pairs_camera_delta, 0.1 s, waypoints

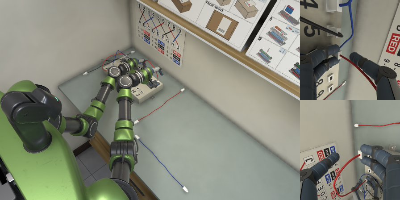R 46 -115 1436, 59 5 81, -49 82 31, 37, tips 0 -28 146, 12 27 146, -12 26 147. L -36 -198 1651, 59 0 81, 45 -83 -32, 17, tips 0 8 143, 12 -27 146, -12 -26 146. Base. Camera 1218, 0 -65 -76

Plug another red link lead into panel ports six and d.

R: position x=+0 y=+0 z=+1 rotation rx=+0.1 ry=+0.1 rz=+0.0 grip=-1 thumb thumb_x=+0 thumb_y=+0 thumb_z=+0 index index_x=+0 index_y=+0 index_z=+0 middle middle_x=+0 middle_y=+0 middle_z=+0 | L: position x=+0 y=+2 z=+3 rotation rx=+0.5 ry=-0.7 rz=+0.1 grip=-10 thumb thumb_x=+0 thumb_y=-15 thumb_z=-6 index index_x=+0 index_y=-4 index_z=+1 middle middle_x=+0 middle_y=-5 middle_z=+1 | base forward=+0 left=+0 turn_left=+0.0
